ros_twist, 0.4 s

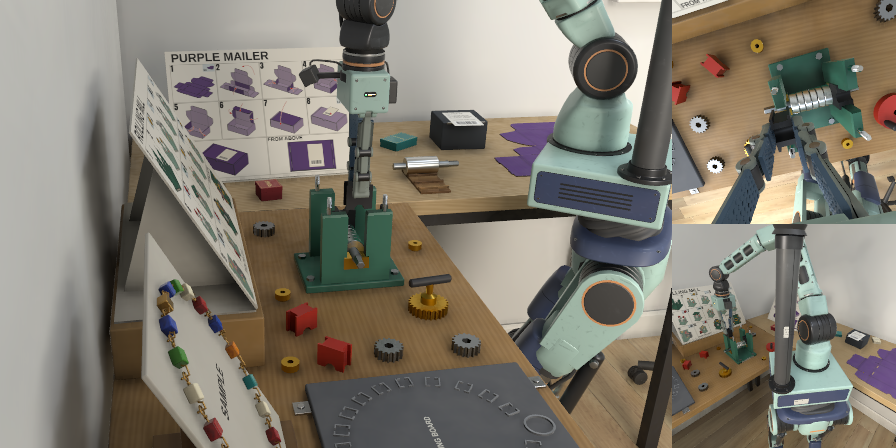R 331 368 192, 0 0 -100, 60 -80 0, 23. Base. Camera -116 1446 633, 37 -83 -41, -91 -42 3

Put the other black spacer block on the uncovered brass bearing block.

twist: {linear: {x: 0.001, y: 0.001, z: -0.043}, angular: {x: 0.00, y: 0.00, z: 0.00}}
gripper: {position: 0.001}
cmd_vel: {linear: {x: 0.000, y: 0.000}, angular: {z: 0.000}}
